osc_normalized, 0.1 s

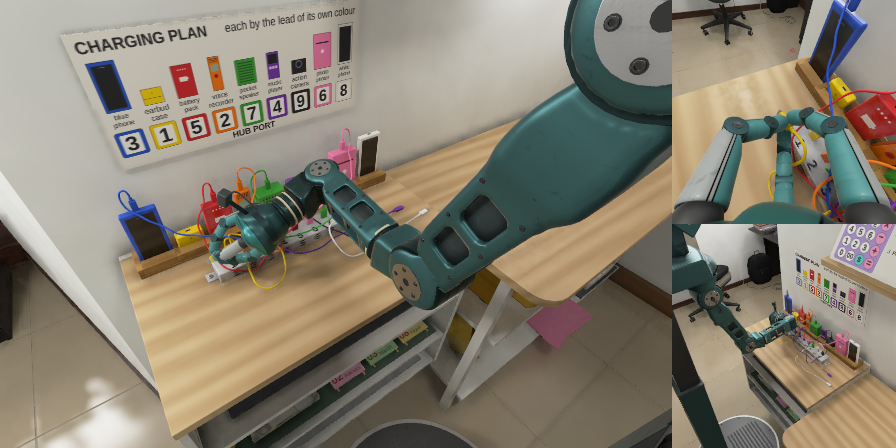R 512 208 99, 42 68 -60, 67 -68 -30, 3, tips 0 -4 147, 11 6 152, -11 7 151. Base. Camera 10 283 592, 61 -42 -67, -55 -83 1

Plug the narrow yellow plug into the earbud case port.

[0.034, 0.005, 0.053, -0.136, -0.077, 0.040, 0.85, 0.000, 0.000, 0.000, 0.000, 0.000, 0.000, 0.000, 0.000, 0.000, 0.000, 0.000, 0.000]
